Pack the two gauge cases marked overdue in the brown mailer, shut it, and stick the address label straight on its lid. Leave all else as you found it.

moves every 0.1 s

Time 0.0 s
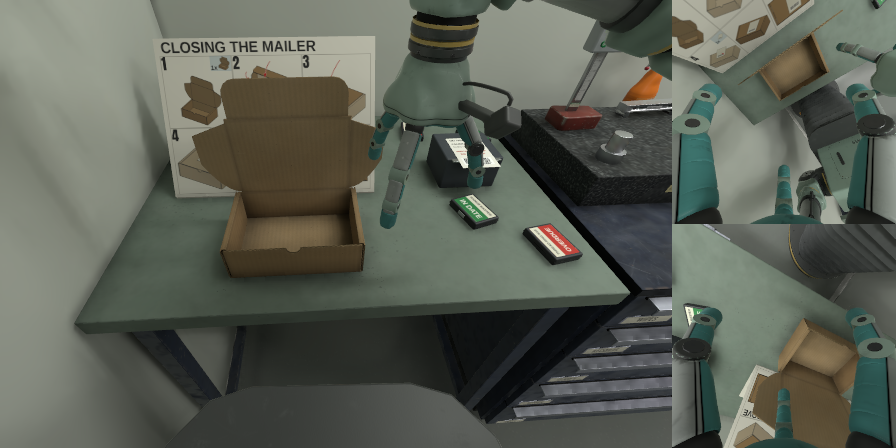C543 R523559335500600500400500499142t500418647i571541647m429541647e587518314 L471505351500600500600500502142t500582647i571459647m429459647e450483294

R499499499 L499500497
R499497499 L499498497e501501503
R499492499e499494501 L499494497e501496503
R500485498e499487501 L499486498e501489503
R500477498e499479501 L499479498e502482503
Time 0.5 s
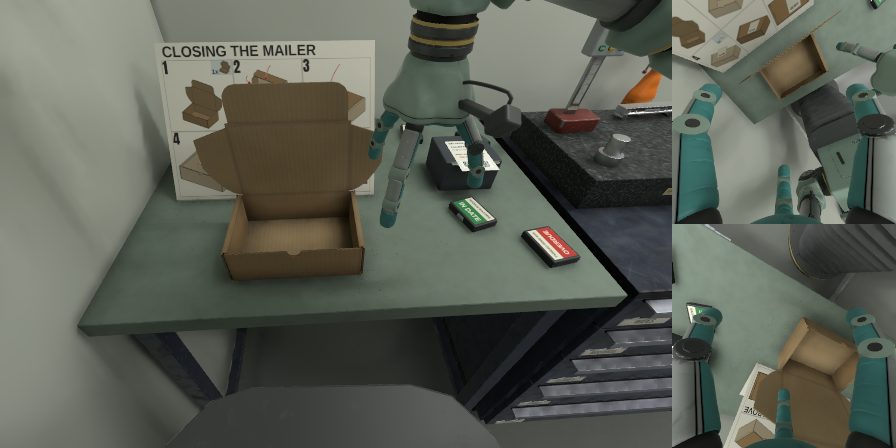C543 R523558335500600500400500499142t500418647i571541647m429541647e587519314 L471505351500600500600500502142t500582647i571459647m429459647e450484294

R500471498e499473500 L499472498e508479504
R499467499e498470500 L499468497e512478504
R499467499e498471500 L500468497e510477504
R499469499e498472500 L500469498e506476503
R499470499e499472500 L499471498e503476503
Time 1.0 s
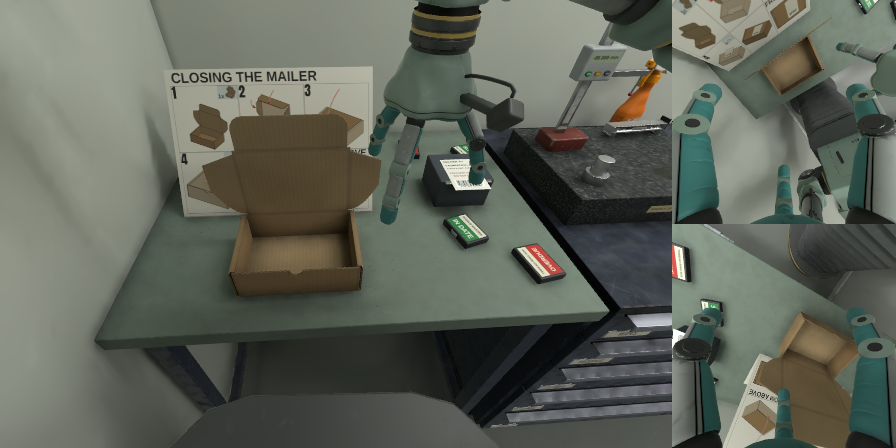C543 R523557335500600500400500499142t500418647i571541647m429541647e586519313 L471504351500600500600500502142t500582647i571459647m429459647e453485294

R499471499e499473501 L499472498e501476503
R499471498e499473501 L498472498e500475503
R500472498e499474501 L499473497e499475504
R500471498e499473501 L498473498e499475504
R500470499e499472501 L499471497e501475503
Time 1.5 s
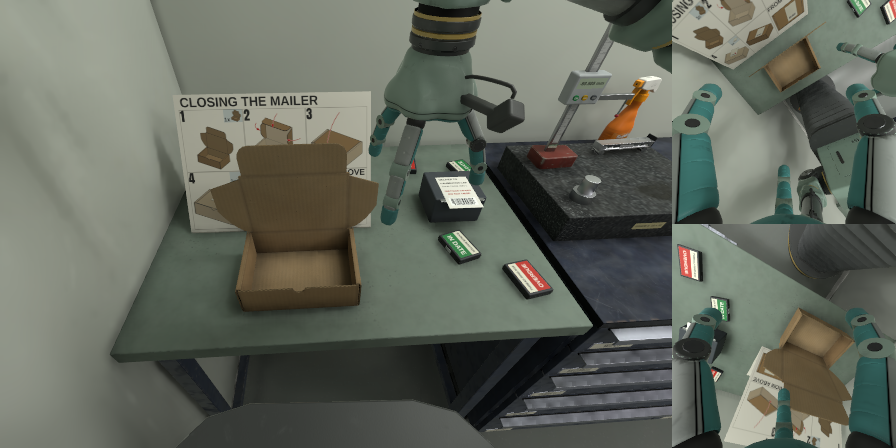C543 R523557335500600500400500499142t500418647i571541647m429541647e587517313 L471504351500600500600500502142t500582647i571459647m429459647e453483294

R499471499e499473501 L499472497e500475504
R499476499e500476502 L499476497e492474503
R499483498e500483502 L499484498e489480503
Le492490503
hold
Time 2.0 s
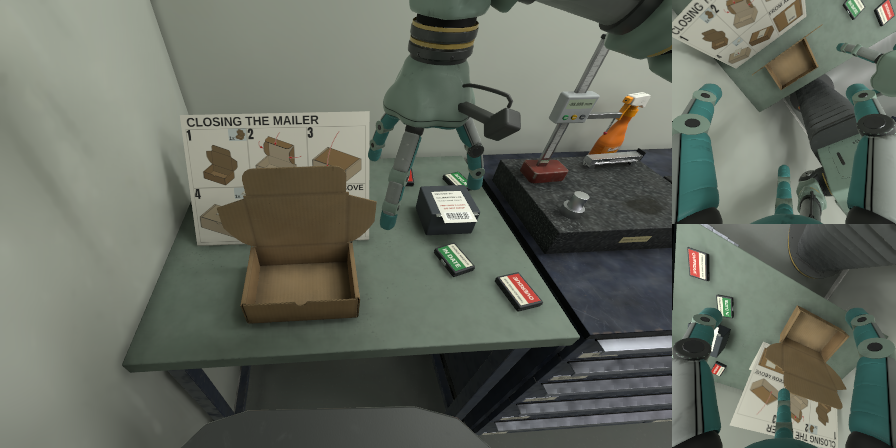C543 R523559335500600500400500499142t500418647i571541647m429541647e587519314 L471506351500600500600500502142t500582647i571459647m429459647e450483294

hold
hold
hold
hold
R505503499500498500500t500505500i496498500m504498500
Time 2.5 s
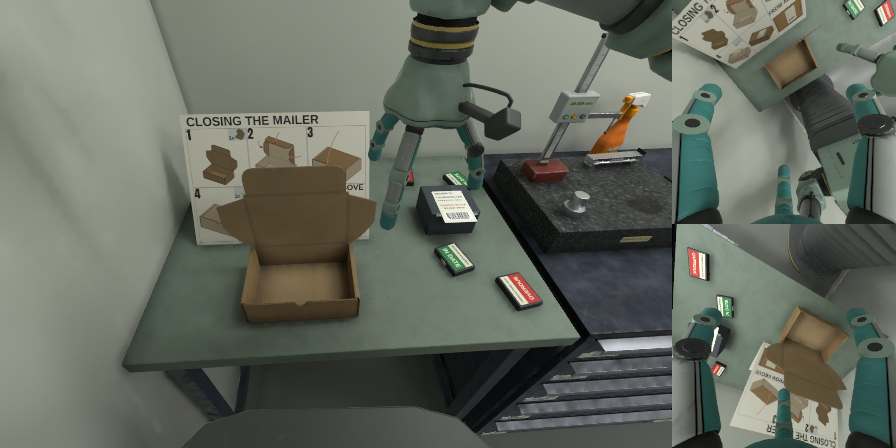C543 R523559335500600500400500499142t500418647i571541647m429541647e587519314 L471505351500600500600500502142t500582647i571459647m429459647e450483294

R512509501500496500500t500512500i490494500m510494500
R526520503500493500500i490494500m510494500
R538528505500489500500t500510499i491495499m509495499
R548535505500487500500t500506500i491495500m509495500
R552537506501486500500t500505500i490495500m510495500 L500500496
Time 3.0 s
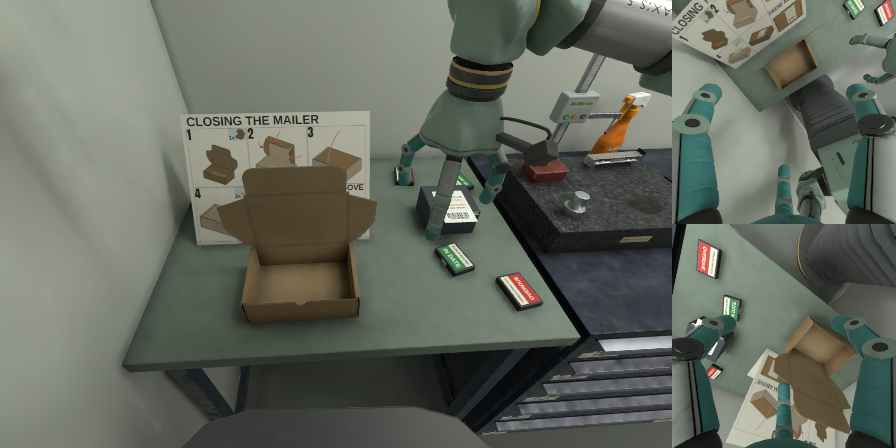C543 R537570337500600500401499485114t500434647i556532647m444532647e598525310 L471505351500600500600500502142t500582647i571459647m429459647e450483294

R553538506501485500500t500505500i490494500m510494500
R552538506500485499500t500506500i490494500m510494500
R551539506500485499500t500507500i491495500m509495500
R551539506500485499500t500508500i496498500m504498500
R551540506500485500500t500509500i497498500m503498500
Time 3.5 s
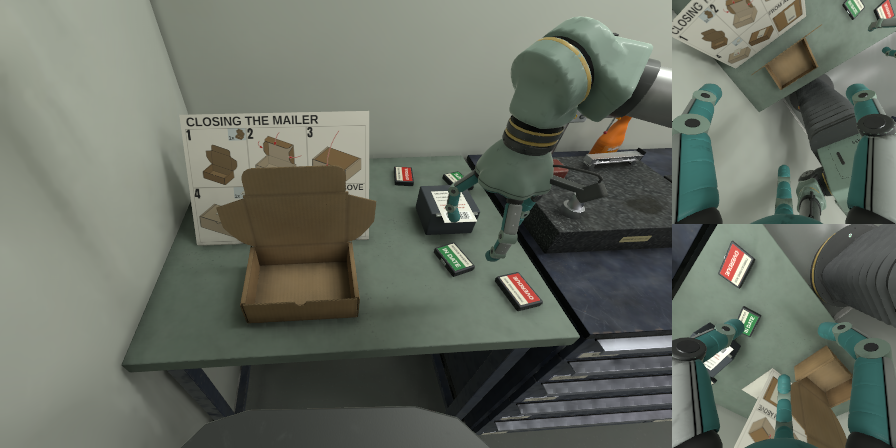C543 R560588341500600500407500463089t500444647i544526647m456526647e615536300 L471505351500600500600500502142t500582647i571459647m429459647e450483294

R551541506501485500500t500509500
R550542506501485500500t500504500i489494499m511494499
R548543505501485499500t500499500i499499500m501499500
R546544505500485499500t500505499i495497499m505497499
R544545504500486499500t500502500i504502500m496502500
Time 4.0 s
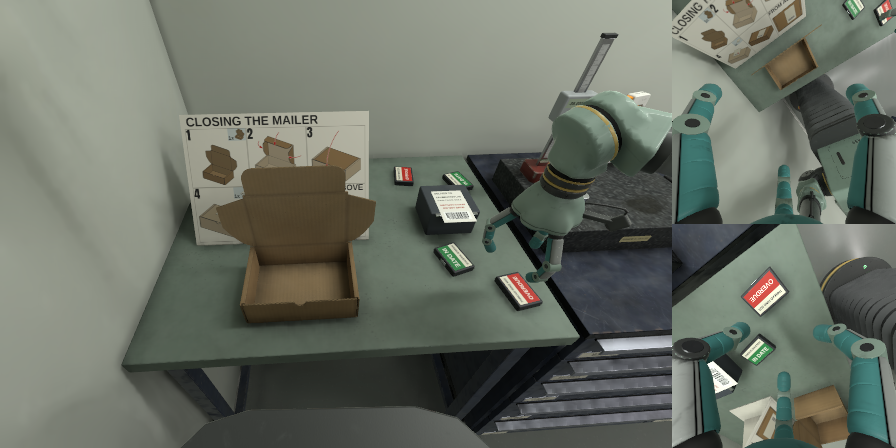C543 R582607344500600500418500442076t500451646i539522646m461522646e625545289 L471505351500600500600500502142t500582647i571459647m429459647e449483294

R539544503500487500500
R533540503501488500500
R523531502501491500500
R514520501501494499500
R506510499
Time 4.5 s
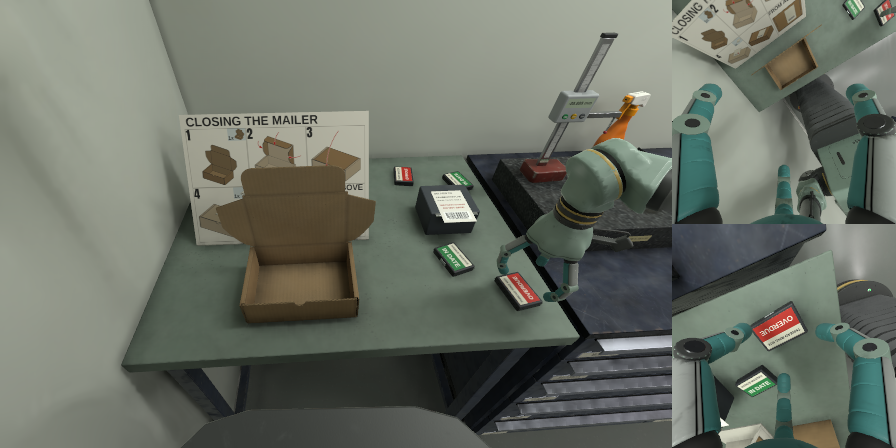C543 R594623345500600500428500431081t500451647i542524646m458524646e629552284 L471505351500600500600500502142t500582647i571459647m429459647e449483294

hold
hold
R499498499500500500500
hold
hold
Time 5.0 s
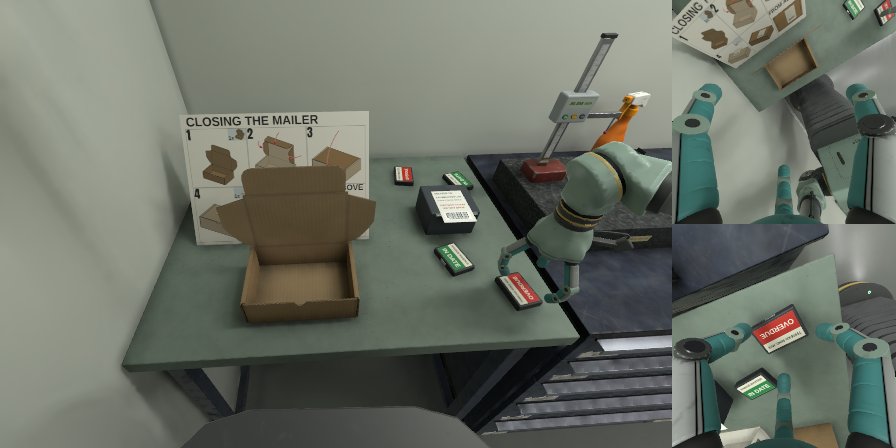C543 R595623345500600500428500431081t500451647i542524646m458524646e629553284 L471505351500600500600500502142t500582647i571459647m429459647e449483294

R499510499
R499521499
R499526498
R499524499
R499520499
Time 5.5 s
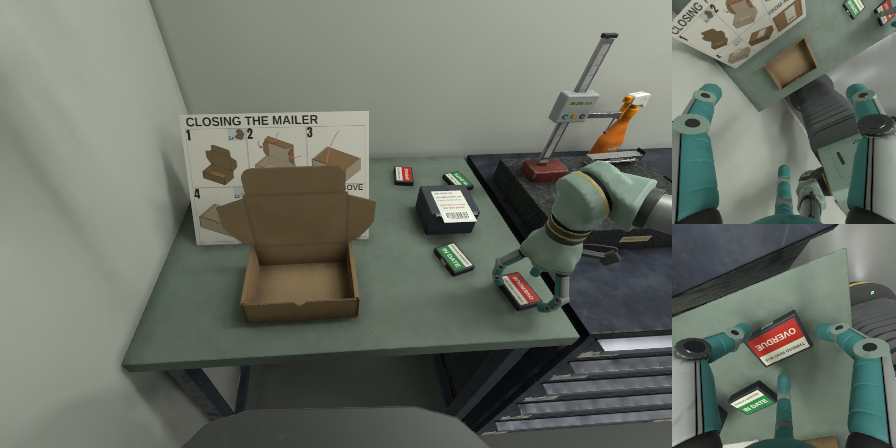C543 R595631345500600500428500431081t500451647i542524646m458524646e629556285 L471505351500600500600500502142t500582647i571459647m429459647e449483294

R499517499t500504500i496498500m504498500
R498511499t500512500i490494500m510494500
Rt500512500i490494500m510494500
R499501499t500512500i490494500m510494500
R499500499t500501499i498499499m502499499
Rt500504498i494496498m507496498
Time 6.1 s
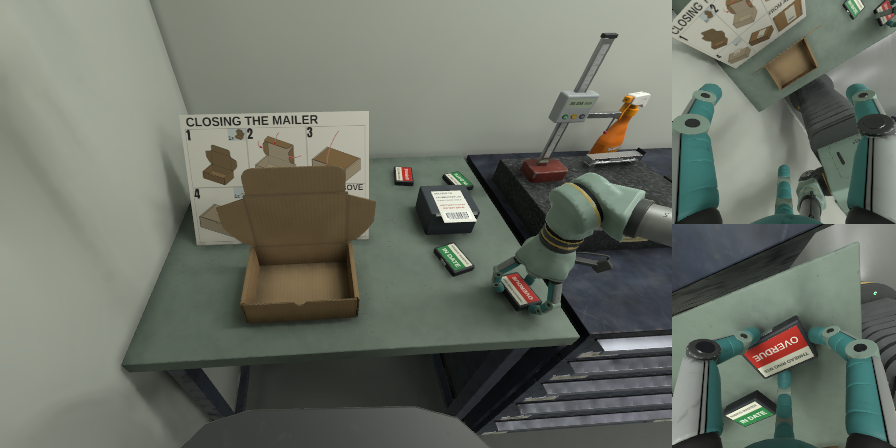C543 R594636345500600500428500431062t500461647i534520647m466520647e628559285 L471505351500600500600500502142t500582647i571459647m429459647e449483294

Rt500508497i489494496m512492496
Ri490494497m511493497
hold
Ri491495498
hold
Rm510493497
R499498498
R498497497
hold
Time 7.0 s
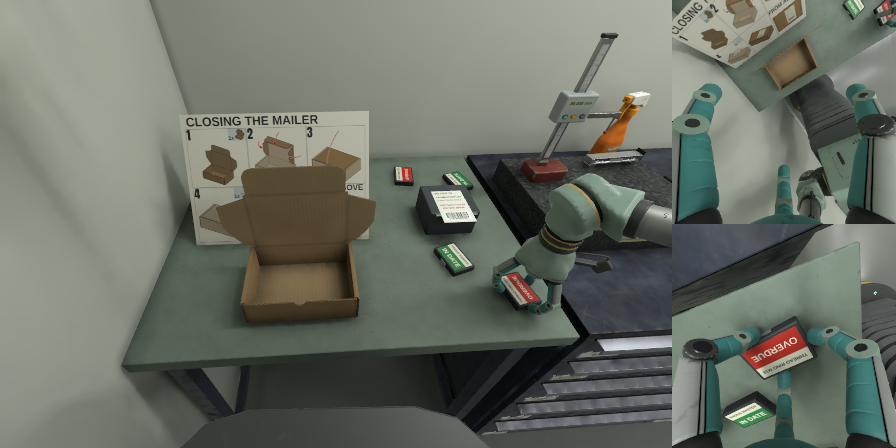C543 R594637345500600500428500431060t500461646i532518646m467520646e628559285 L471505351500600500600500502142t500582647i571459647m429459647e449483294

hold
Rm509492497
hold
hold
R499485499
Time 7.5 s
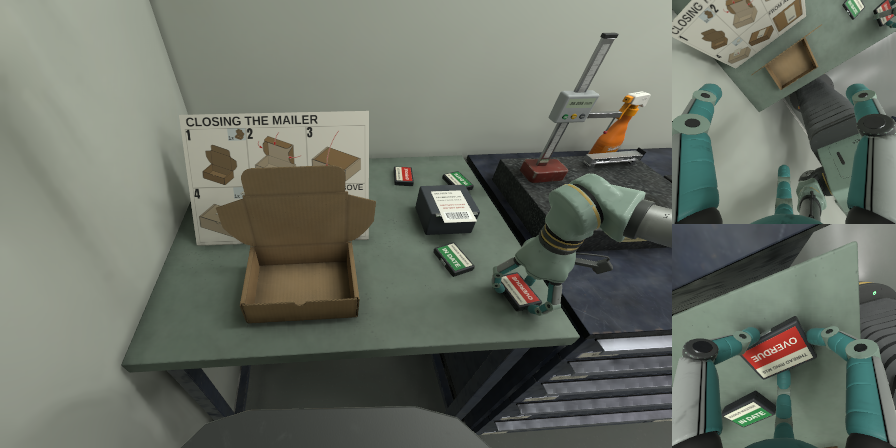C543 R594637344500600500428500431060t500461646i532518646m466519646e628559285 L471505351500600500600500502142t500582647i571459647m429459647e449483294

R497472499
R488461500500501500500
R476458500
R459463501500502500500
R447469501500502500500e480487527
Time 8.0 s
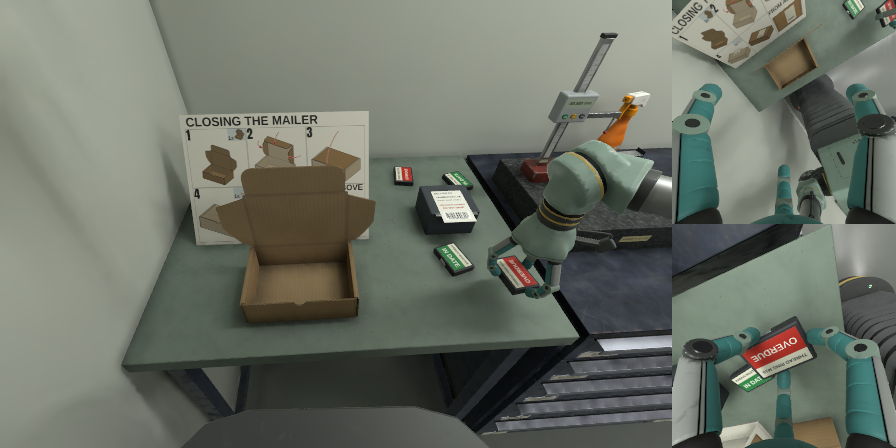C543 R585622345500600500427500432060t500461646i532518646m466519646e627553288 L471505351500600500600500502142t500582647i571459647m429459647e449483294

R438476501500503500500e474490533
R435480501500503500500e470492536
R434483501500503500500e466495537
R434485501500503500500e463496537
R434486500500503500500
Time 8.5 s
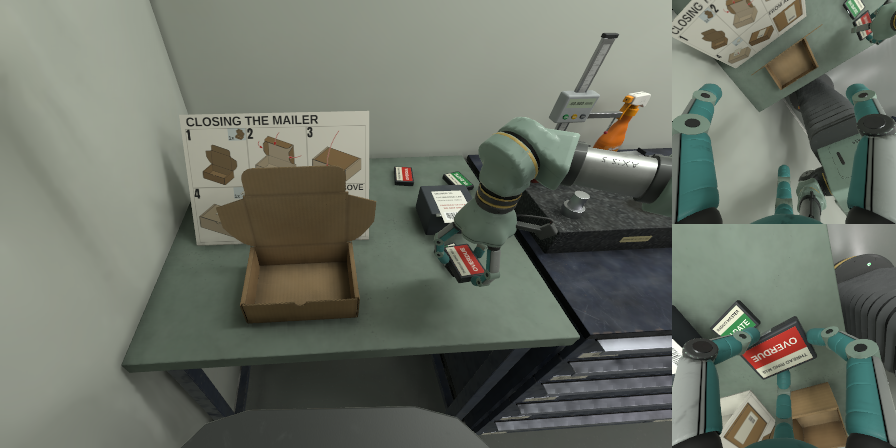C543 R560615346500600500424500435060t500461646i532519646m466519646e615550302 L471505351500600500600500502142t500582647i571459647m429459647e449483294

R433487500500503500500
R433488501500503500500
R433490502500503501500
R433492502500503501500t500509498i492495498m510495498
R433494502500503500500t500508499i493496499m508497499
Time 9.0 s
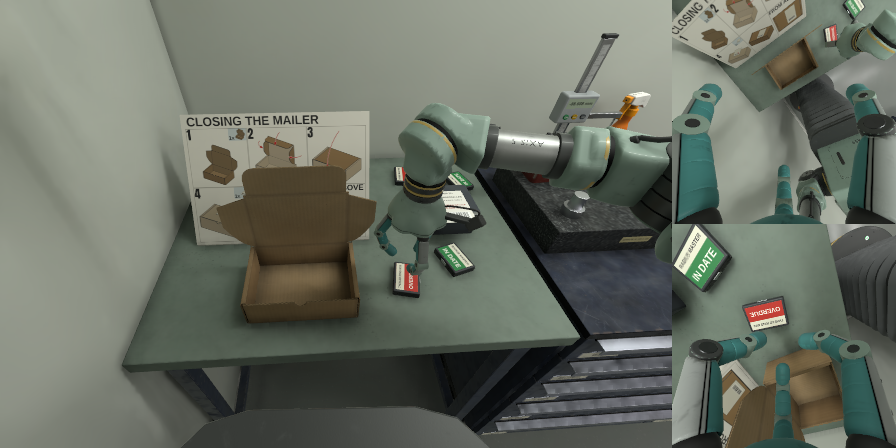C543 R529610348500600500421500439037t500471644i522513643m477512643e595549317 L471505351500600500600500502142t500582647i571459647m429459647e450483294

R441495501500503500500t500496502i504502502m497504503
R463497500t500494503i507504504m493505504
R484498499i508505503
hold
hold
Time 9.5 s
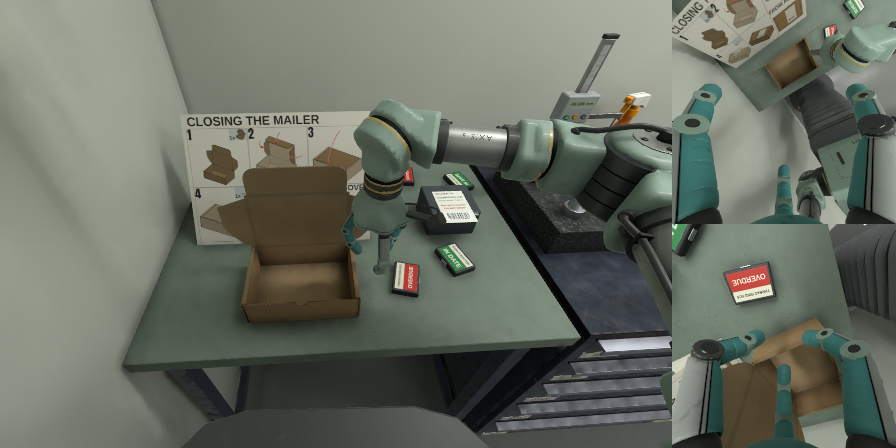C543 R516610348500600500419500441049t500467647i528516646m472516647e582549322 L471505351500600500600500502142t500582647i571459647m429459647e450483294

hold
hold
hold
R506502499500503500500t500495500i504502500m495503500
R515505500500506500500t500487500i512507500m488507500
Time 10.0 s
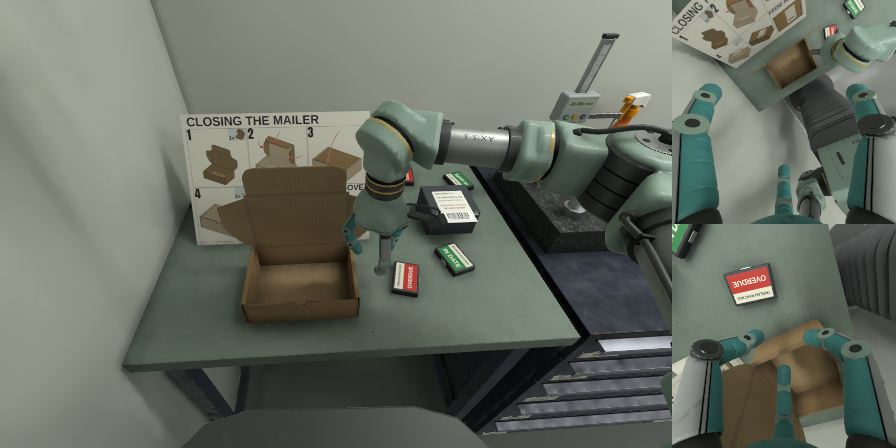C543 R518610348500600500418500442054t500464647i530518647m470517647e582549322 L471505351500600500600500502142t500582647i571459647m429459647e450483294

R530511502500512500500t500485500i513508500m486508500
R542516505500517500500
R544523509500520500500
R538527510500519500500
R525525510501514499500i501500500
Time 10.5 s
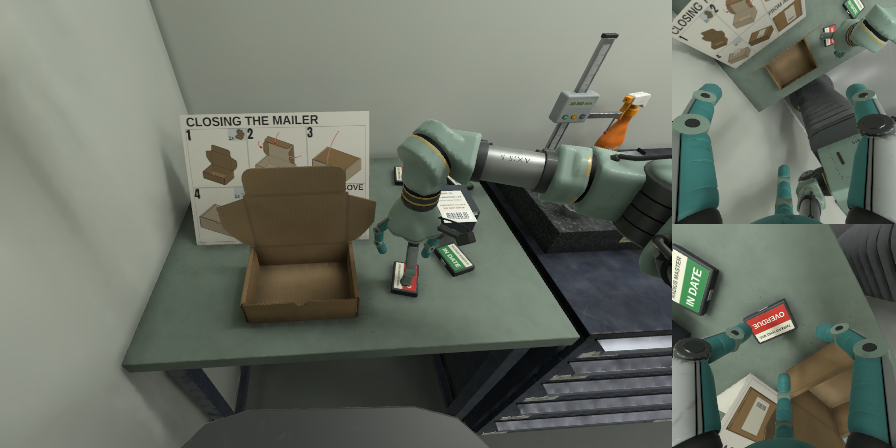C543 R532618351500600499408499462081t500451647i542525647m458524647e594555317 L471505351500600500600500502142t500582647i571459647m429459647e449483294

R514519507501510499500
R505510503
hold
hold
R499498499500500500500
hold
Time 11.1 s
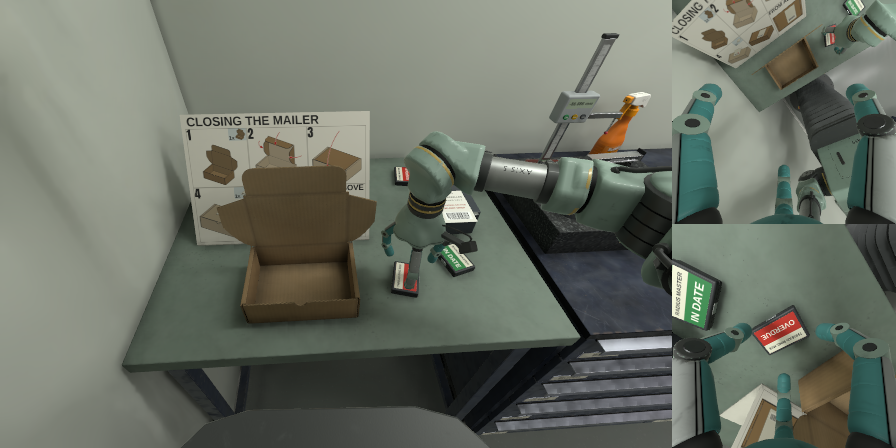C543 R536623353500600500405500470081t500451647i542524647m458524647e596559316 L471505351500600500600500502142t500582647i571459647m429459647e450483294

hold
R498510498
R498521498
R498527498
R498524499
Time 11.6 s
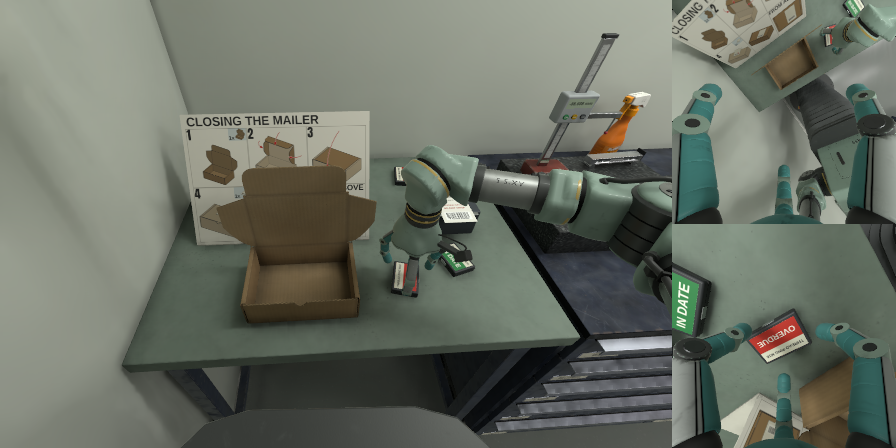C543 R536629353500600500405500470081t500451647i542524647m458524647e595562316 L471505351500600500600500502142t500582647i571459647m429459647e450483294

R499521499
R499517499t500504500i496498500m504498500
R500512498t500512500i490494500m510494500
Rt500512500i490494500m510494500
R500502499t500512500i490494500m510494500
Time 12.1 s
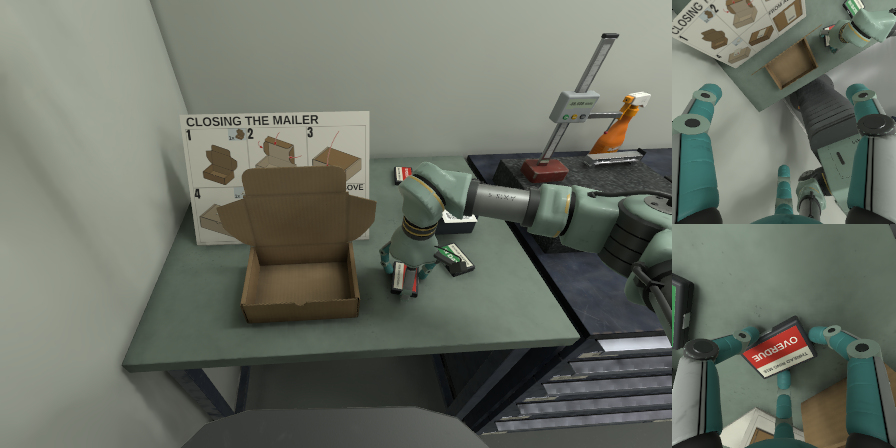C543 R536636353500600500405500470063t500461647i534520647m465520647e594567315 L471505351500600500600500502142t500582647i571459647m429459647e450483294

R499501499t500501499i498499499m502499499
Rt500504498i494497498m507496498
Rt500507497i490494496m511492496
Rt500508498i490495498
Rt500511498i489494498m513491497
hold
R499497499
